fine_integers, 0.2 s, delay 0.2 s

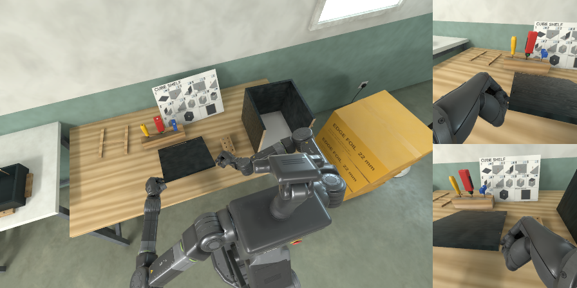R 420 75 869, 14 61 -78, 98 -18 4, 0, tips 21 44 80, 17 51 126, 6 43 74, -10 40 66, -22 39 60. L 411 388 870, 41 -49 -77, -85 -52 -12, 0, tips 21 -44 80, 17 -49 125, 6 -43 74, -10 -40 66, -22 -39 60. Base. Camera -127 236 2033, 49 -15 -86, -31 -95 -2
41959,7511,86930,-20085,-17051,-7450,0,2087,4425,8027,1660,5112,12553,632,4326,7408,-1014,4041,6604,-2233,3868,5959,41144,38791,86960,23721,-13978,9370,0,2122,-4437,8007,1682,-4925,12494,592,-4327,7442,-990,-4044,6583,-2184,-3886,5969,0,0,0

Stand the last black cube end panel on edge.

43480,8310,94311,-19808,-17122,-7510,0,2082,4408,8053,1860,4212,12253,607,4346,7391,-988,3981,6675,-2247,3873,5949,43065,38162,94261,23521,-14028,9484,0,2131,-4409,8012,1991,-3378,11880,590,-4327,7433,-989,-4051,6580,-2194,-3853,6005,-4,-4,0
